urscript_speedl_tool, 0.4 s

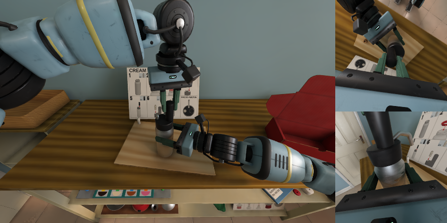R -15 327 291, -89 15 43, 43 -1 90, 68. L 6 206 289, -1 100 2, -97 0 -24, 26. Base. Head 0 38. Camera 462, 0 62 79, 100 0 0

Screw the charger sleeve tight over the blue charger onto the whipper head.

speedl(in_tool([0.000, 0.000, 0.000, 0.00, 0.00, 0.00]), a=5) # right
rq_move(111) # right
speedl(in_tool([0.000, -0.001, 0.000, 0.00, 0.00, 0.51]), a=5) # left
rq_move(207) # left
set_base([0.000, 0.000, 0.000])
set_head([0.00, 0.00])
